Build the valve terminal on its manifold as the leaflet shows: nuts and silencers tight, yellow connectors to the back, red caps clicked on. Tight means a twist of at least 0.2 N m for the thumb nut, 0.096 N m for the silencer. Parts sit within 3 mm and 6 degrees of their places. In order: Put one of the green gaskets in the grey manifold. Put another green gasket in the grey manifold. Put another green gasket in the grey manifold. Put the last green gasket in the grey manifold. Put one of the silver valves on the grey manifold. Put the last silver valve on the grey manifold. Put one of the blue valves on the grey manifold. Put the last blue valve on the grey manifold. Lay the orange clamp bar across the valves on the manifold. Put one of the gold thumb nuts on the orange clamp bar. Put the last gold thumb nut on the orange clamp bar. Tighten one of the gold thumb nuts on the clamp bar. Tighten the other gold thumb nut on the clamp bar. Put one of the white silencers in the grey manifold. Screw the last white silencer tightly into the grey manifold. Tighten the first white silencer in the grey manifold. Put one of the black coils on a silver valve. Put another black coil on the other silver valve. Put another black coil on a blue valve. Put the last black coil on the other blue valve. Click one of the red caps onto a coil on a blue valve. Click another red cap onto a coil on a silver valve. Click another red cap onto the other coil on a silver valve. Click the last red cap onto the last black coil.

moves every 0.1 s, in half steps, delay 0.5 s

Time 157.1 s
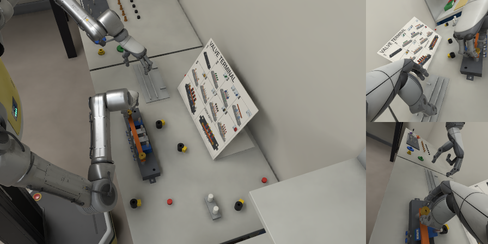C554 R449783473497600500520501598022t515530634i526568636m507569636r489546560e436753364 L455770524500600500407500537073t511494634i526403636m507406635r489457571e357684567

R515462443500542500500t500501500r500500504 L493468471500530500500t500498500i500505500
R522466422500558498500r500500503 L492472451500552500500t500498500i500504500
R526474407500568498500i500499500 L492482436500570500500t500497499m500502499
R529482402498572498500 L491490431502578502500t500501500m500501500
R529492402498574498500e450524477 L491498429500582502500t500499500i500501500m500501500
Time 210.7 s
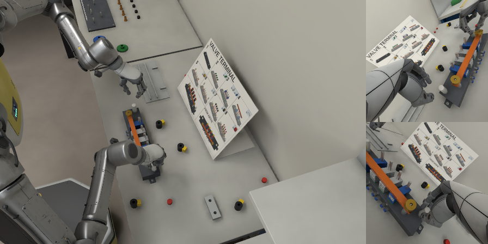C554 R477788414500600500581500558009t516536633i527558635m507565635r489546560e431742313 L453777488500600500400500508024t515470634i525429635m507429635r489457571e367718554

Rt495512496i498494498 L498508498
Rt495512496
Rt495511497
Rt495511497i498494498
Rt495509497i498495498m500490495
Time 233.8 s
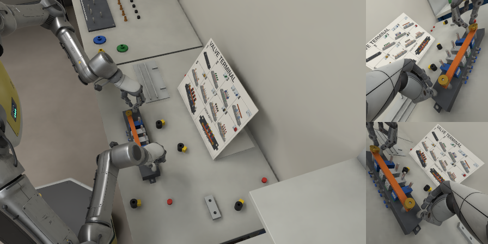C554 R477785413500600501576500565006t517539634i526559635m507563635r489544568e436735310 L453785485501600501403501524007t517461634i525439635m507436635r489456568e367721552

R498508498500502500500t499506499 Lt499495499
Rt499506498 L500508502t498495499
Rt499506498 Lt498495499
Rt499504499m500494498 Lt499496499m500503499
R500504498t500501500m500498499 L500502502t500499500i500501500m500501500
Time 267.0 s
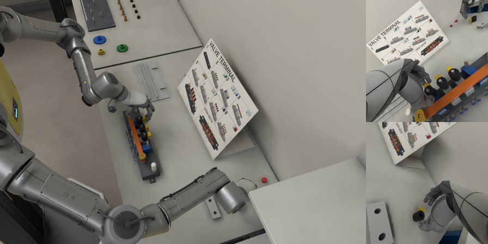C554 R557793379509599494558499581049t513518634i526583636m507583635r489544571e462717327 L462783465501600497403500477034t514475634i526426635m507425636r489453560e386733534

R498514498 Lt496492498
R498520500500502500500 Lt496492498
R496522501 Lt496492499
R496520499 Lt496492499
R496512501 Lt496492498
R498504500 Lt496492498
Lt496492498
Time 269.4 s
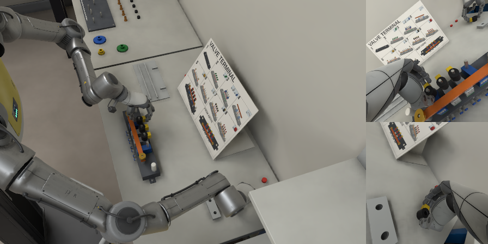C554 R557799379508599494559500581035t514524634i526575636m507576635r489544569e462719331 L462783465501600497403500477034t514475634i526426635m507425636r489453560e386733534

R496490501t501514497r500501497 Lt496491498
Rt501514497r500501497 Lt496490498
Rt501514497 Lt496490498
Rt501514497r500501498 Lt496490498
R496494503t500514497r500501499 Lt497493499i500502500m500505499
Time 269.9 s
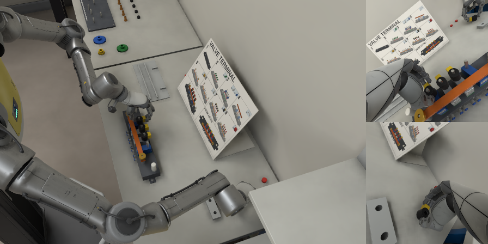C554 R557798379509599494559500581035t514524634i526575635m507575635r489544565e462719330 L462783465501600497403500477034t514475634i526427635m507425635r489453560e386733534

R494480503t500514497 Lt499498500i500501500m500502500
R487464506500502500500t500514497 Lt500501500i500499500m500499500
R467446519500506500500t500514497
R443436537500512500500t500514497 Li500499500m500499500
R427438550500516500500t500514497 L496496501t500501500i500498500m500499500
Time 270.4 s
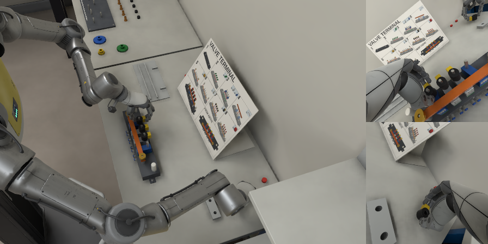C554 R557797379508599494559500581035t514524634i526575635m507575635r489546560e462718330 L462783465501600497403500477034t514475634i526427635m507425635r489453560e386733534

R416446556500518500500t500514497 Lt500503500i500497500m500497500
R410456561500518502500t500514497 L498490500t499505500i500493500m500493500r500502503
R409462563500518502500t500514497 L501482504i500493500r500503507
R409468565500518502500t500514497 L506470513t500502500r500503507
R407470565500518500500t500514497 L515460528500498500500r500501506
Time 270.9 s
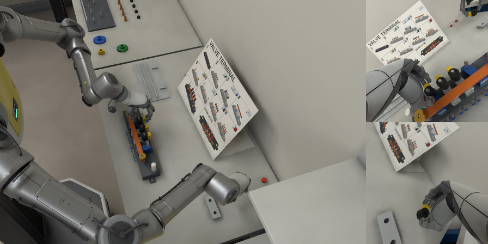C554 R547784385508599493565500576035t514524634i526575635m507575635r489547560e457718318 L462783465501600497403500477037t514477634i526425635m507423636r489453560e386733534

R405472565500518500500t500514497e487534522 L528452550500494500500r500500504
R405476565500520502500t500514497 L541450570502490500500r500500503
R405480565500520502500t500514497 L549454581502488500500
R405484565498520502500t500514497 L552460587502488500500e509448533
R405486565498520502500t500514497 L552466589502490500500
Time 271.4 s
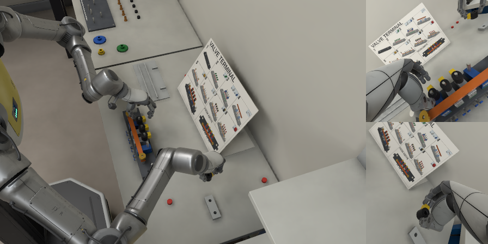C554 R524774401507599492577500564035t514524634i526575635m507575635r489547560e450726316 L464777467501600496403500476049t513482634i526417635m507416636r489456568e387730536

R405486565498520500500t500514497 L554470589502490500500
R403490566498518500500t500514497 L554476589500488500500
R403496566498518502500t500514497e488540581 L554480589502488500500
R409504563498518502500t500514497 L554488589502488500500
R420508555498516500500t500514497 L557492590502488498500
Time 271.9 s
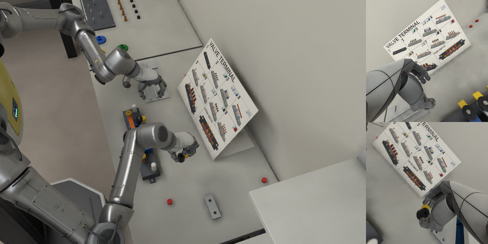C554 R502770415506599492586499551035t514524634i526575635m507575635r489547560e447734323 L475767486501600498405500468049t513482634i526417635m507416636r489456571e389721543

R439516540498512500500t499514497 L554502589502488498500
R461522524498508502500t499514497 L554508587502490498500e519486495
R481520511t499514497 L554520585502490500500e525490490
R492514501t499514497 L553530581504490499500e527500482
R498508498t499514497 L548546575504490497500e530514473
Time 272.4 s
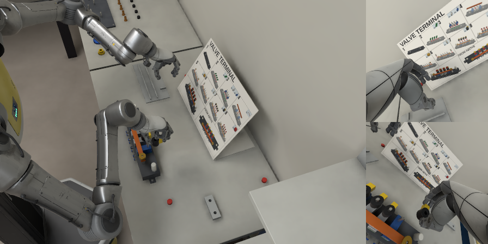C554 R479769431504599491594500535035t514524634i526575635m507575635r489547560e443745341 L489763510500600498409499458049t513482634i526417635m507416636r489456571e390712548

Rt499514497 L543560568504490497500e531522465
R498500498t499514497 L533578556502492498500e532532459
Rt499514497 L524588539502494498500e531538453
Rt499514497 L514586522
Rt499514497 L505574509504498497500
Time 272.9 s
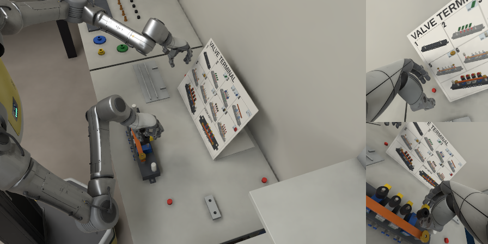C554 R472774435503599490595501531035t514524634i526575635m507575635r489547560e438750349 L505770535499600499414499449049t513482634i526417635m507416636r489456571e396709545

Rt499513497 L500554502
Rt499513497 L497534496
Rt499514497 L497516496
Rt499514497
Rt499514497
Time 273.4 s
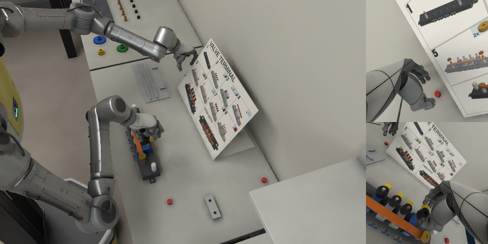C554 R472774435503599490595501531035t514524634i526575635m507575635r489547560e438751349 L511790545500600499416499445049t513482634i526417635m507416636r489456571e403717535

Rt499514497i499492499
Rt499514497
Rt499514497
R500500498t499514497i499492498 L497496496
R501500496t499514497 L497496494
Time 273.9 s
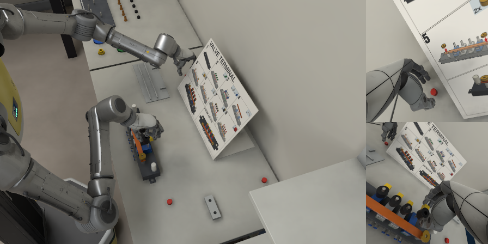C554 R472774435503599490595501531035t514524634i526575635m507575635r489547560e438751349 L511795545500600500416500445049t513482634i526417635m507416636r489456571e403720533

Rt499514497
Rt498514497
Rt498514497
Rt498514497
R498498498502500498500t498514497 Lt501497500i500503500m500504499
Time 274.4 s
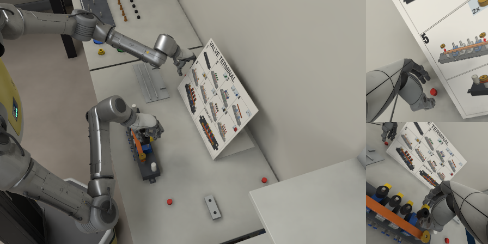C554 R472774435503599490595501531035t514524634i526575636m507575635r489547560e438751349 L511795545500600500416501445049t513482634i526417635m507416636r489456571e403720533

R498500498503500495500t498514497 Lt501493500i500506500m500506499
Rt498514497 Lt502490500i500509500
R498502498t498514497 Lt501496500i500504500m500505500
R498506498t498514497 Lt500497500i500504500m500504500
R498510498t498514497 Lt500498500m500504500
R498516498502498500500t498514497 Li499501500m500501500
R498522498t498514497 Lt500501500
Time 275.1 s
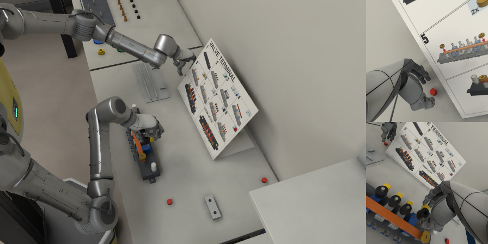C554 R472774435504599491595499531035t514524634i526575636m507575635r489547560e437751348 L511795545500600500416500445040t514477634i526421635m507421635r489456571e403720533

R497526496t498514497 Lt500499500m500501500
R497526496t498514497 Lt500494499i500503500m500503500r500500499
R498520498t498514497e499500496 Lt500499500i500499500m501500500r500500501
R500514498t498514497e504498499 Lt500496499i500502499m500502499r500500499
R500508498t498514497e502498500 Lt500502500i501500500m500499500r500500501
